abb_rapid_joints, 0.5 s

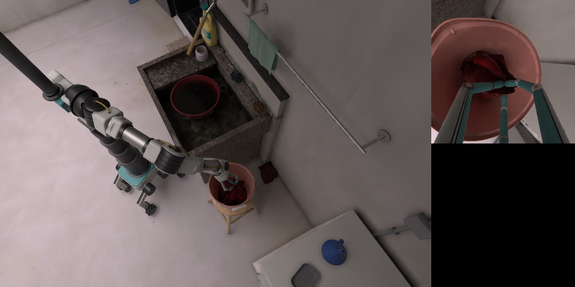R joints 67 88 -127 77 -120 21 -57, 247 -745 713, 17 -36 -92, -20 -92 33, 7, tips 0 -4 197, 6 7 199, -13 10 197. Torso joints 449. Base. Camera -89 -1029 2230, 29 32 -90, 60 -79 -9
MoveAbsJ [67.0,88.3,-126.8,76.9,-119.8,21.1,-57.0], vmax, fine, tool0;
g_MoveTo 6.5;
Set_thumb [0.0,-3.7,197.4];
Set_index [5.9,6.6,199.3];
Set_middle [-13.0,10.1,197.3];
Set_torso [449.4];
Set_base [0.0,0.0,0.0];

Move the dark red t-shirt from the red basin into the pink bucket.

MoveAbsJ [32.4,72.7,-107.8,52.5,-72.2,8.4,-94.7], vmax, fine, tool0;
g_MoveTo 63.0;
Set_thumb [0.0,32.4,177.7];
Set_index [-42.1,-23.9,165.3];
Set_middle [28.3,-16.4,172.5];
